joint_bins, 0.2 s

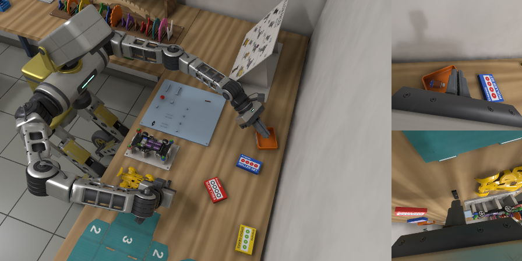R joints 110 41 -120 62 -27 78 -86, 545 -211 40, -5 67 -74, -100 -8 0, 0. L joints 93 10 -87 30 80 -37 10, 793 130 67, 81 -20 -54, -24 -97 0, 2. Torso joints 175. Base. Camera 784 -617 1034, -20 54 -82, 91 41 5

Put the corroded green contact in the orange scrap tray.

127 128 128 128 128 127 128 42 120 128 128 128 124 136 130 0 128 128 128 128
